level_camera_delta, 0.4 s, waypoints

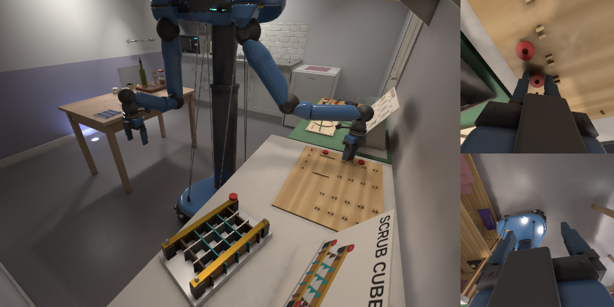R -471 519 962, 0 100 0, -90 0 44, 94. L 584 555 872, 1 100 0, -89 0 -45, 34. Base. Camera 1400, 1 53 85, 100 -1 0

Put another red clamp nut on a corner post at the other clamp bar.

R500499500 L500500500500501501466 B500500500
